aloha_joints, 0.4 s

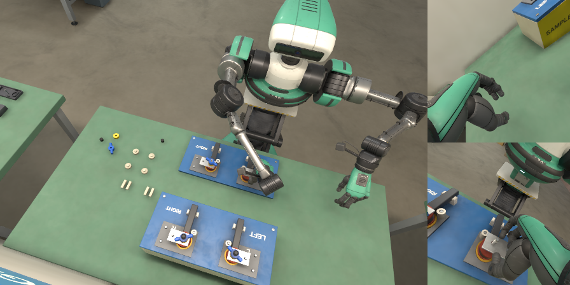R joints 111 -1 -117 53 -40 110 53, 472 -20 62, -4 -18 -98, -100 1 4, 19, tips 17 23 107, 17 69 109, 7 45 63, -10 43 56, -22 42 51. L joints 141 80 -120 121 76 -67 44, 501 302 152, 1 -1 -100, -100 0 -1, 32, tips 15 -23 124, 24 -70 126, 6 -70 126, -10 -40 66, -21 -39 60. Torso joints 205. Base. Camera 947 -126 990, -52 -8 -85, -27 96 8
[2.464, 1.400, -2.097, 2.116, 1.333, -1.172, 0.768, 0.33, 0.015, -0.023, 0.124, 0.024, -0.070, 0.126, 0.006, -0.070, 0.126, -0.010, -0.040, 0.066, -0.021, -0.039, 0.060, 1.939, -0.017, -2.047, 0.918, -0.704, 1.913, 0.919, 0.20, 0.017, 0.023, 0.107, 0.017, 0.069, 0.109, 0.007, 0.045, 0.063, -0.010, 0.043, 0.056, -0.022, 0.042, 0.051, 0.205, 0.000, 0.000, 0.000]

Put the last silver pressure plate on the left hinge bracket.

[2.464, 1.401, -2.097, 2.116, 1.333, -1.172, 0.768, 0.33, 0.015, -0.022, 0.124, 0.024, -0.069, 0.126, 0.006, -0.070, 0.126, -0.009, -0.040, 0.065, -0.021, -0.039, 0.060, 1.942, -0.013, -2.047, 0.931, -0.704, 1.899, 0.932, 0.05, 0.017, 0.032, 0.102, 0.019, 0.057, 0.103, 0.007, 0.045, 0.063, -0.010, 0.044, 0.056, -0.022, 0.042, 0.051, 0.205, 0.000, 0.000, 0.000]
